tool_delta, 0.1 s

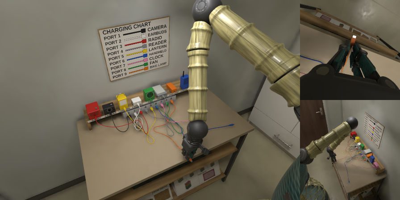R 152 814 516, -8 99 12, -87 -1 -50, 11. Base. Camera 852, -4 64 76, 100 5 0

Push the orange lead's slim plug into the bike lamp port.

R478485475498503482489 B500500500
